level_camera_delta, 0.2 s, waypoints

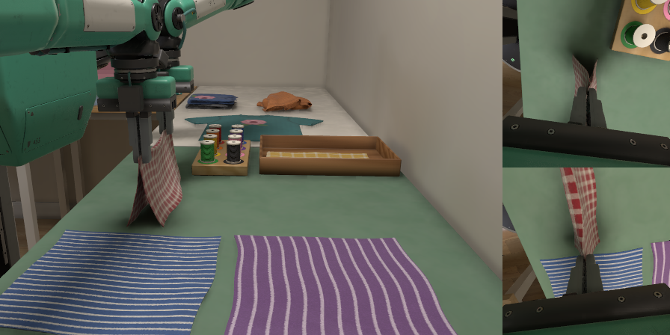R -172 202 720, 1 100 0, 100 -1 -4, 3. L -169 201 919, 1 100 0, 100 -1 -2, 3. Base. Camera 321, 0 29 96, 100 -1 0

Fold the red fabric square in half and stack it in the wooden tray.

R500469500500500500502 L501470500500500500502 B500500500
